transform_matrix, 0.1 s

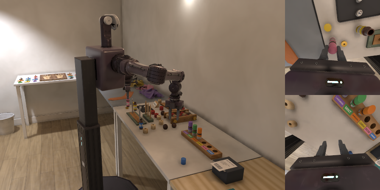R 334 -390 190, 0 0 -100, 52 -85 0, 40. L 437 412 95, 0 0 -100, -44 -90 0, 28. Base. Camera -637 -1522 809, 52 80 -30, 84 -54 0
right matrix: 0.854 0.520 -0.002 0.334 0.520 -0.854 0.001 -0.390 -0.001 -0.002 -1.000 0.190; gripper: 0.040
left matrix: 0.898 -0.441 0.001 0.437 -0.441 -0.898 0.002 0.412 0.000 -0.002 -1.000 0.095; gripper: 0.028
base: 0.000 0.000 0.000

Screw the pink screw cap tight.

right matrix: 0.854 0.520 -0.002 0.334 0.520 -0.854 0.001 -0.390 -0.002 -0.002 -1.000 0.190
left matrix: 0.557 -0.831 0.000 0.436 -0.831 -0.557 0.002 0.413 -0.001 -0.002 -1.000 0.089; gripper: 0.000
